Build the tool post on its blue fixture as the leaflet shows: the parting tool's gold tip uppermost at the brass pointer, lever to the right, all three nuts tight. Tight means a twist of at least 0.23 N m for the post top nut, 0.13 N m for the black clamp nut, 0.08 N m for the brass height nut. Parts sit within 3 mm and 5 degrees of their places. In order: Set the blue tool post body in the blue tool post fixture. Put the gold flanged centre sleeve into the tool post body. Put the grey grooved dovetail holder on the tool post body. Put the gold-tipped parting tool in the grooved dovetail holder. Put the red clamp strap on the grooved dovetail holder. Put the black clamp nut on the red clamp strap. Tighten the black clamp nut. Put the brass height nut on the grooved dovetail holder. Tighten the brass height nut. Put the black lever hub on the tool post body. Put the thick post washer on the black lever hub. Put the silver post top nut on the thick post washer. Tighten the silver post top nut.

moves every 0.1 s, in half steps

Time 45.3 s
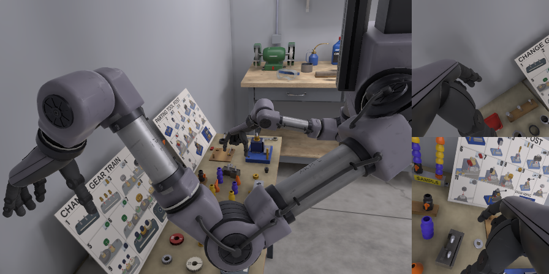C527 R516667534483595475422502563059t515496624i525597626m505543574r489540566l473537559e621636508 L430582353500600500596500473096t515512623i526395624m505394625r484394622l460398603e502597345

R469548460457514526500
R481546476472508519500
R491538489486504511500
R499524498494502506500
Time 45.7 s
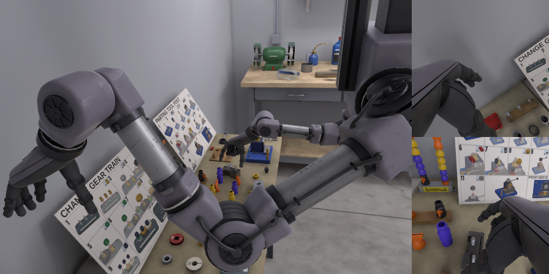C527 R511675528471587460425505566059t515496624i525597626m505543574r489540566l473537559e621637504 L430582353500600500596500473096t515512623i526395624m505394625r484394622l460398603e502597345

hold
R501502502
hold
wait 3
R500502500
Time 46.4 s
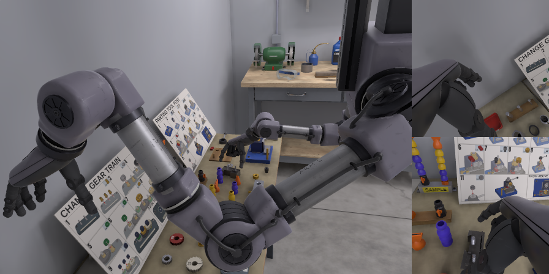C527 R511676528470587460425505566059t515496624i525597626m505543574r489540566l473537559e622637504 L430582353500600500596500473096t515512623i526395624m505394625r484394622l460398603e502597345

hold
hold
hold
R500512500
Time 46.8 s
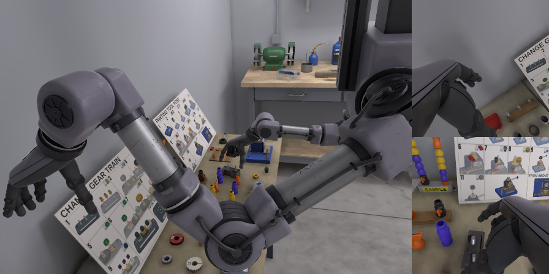C527 R511676528470587460425505566059t515496624i525597626m505543574r489540566l473537559e622637504 L430582353500600500596500473096t515512623i526395624m505394625r484394622l460398603e502597345

R500526500
R500534500
R500536500500502500500
R500532500
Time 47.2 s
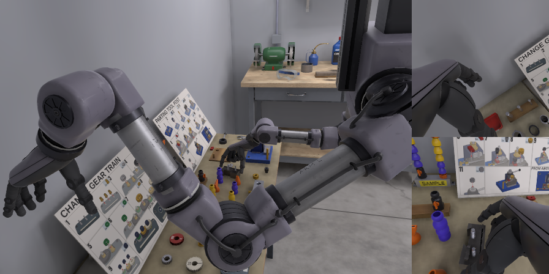C527 R511683529470587460426505567059t515496624i525597626m505543574r489540566l473537559e621638501 L430582353500600500596500473096t515512623i526395624m505394625r484394622l460398603e502597345

R500524500
hold
R500504500
hold
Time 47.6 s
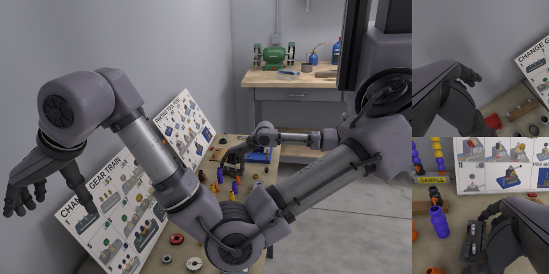C527 R511686529470587460426505567059t515496624i525597626m505543574r489540566l473537559e620639500 L430582353500600500596500473096t515512623i526395624m505394625r484394622l460398603e502597345

hold
Rt500503500i500498500
Rt500507500i499494500
Rt500510500i499491500
Rt500506500i499490500
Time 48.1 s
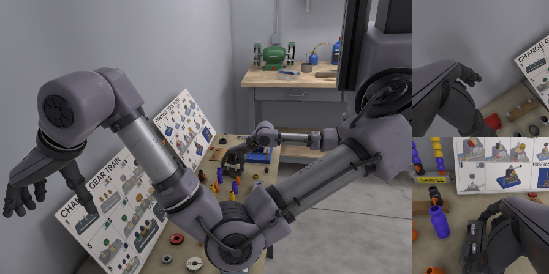C527 R511686529470587460426505567049t515503624i525591625m505543574r489540566l473537559e620639500 L430582353500600500596500473096t515512623i526395624m505394625r484394622l460398603e502597345

Rt500506500i500499500
Rt500508501i499493501
Rt501519500i499482500m500500497r500500498l500501498
Rt502529497i498470497r500500497l500500497
Rt502531496i497468496m500500497
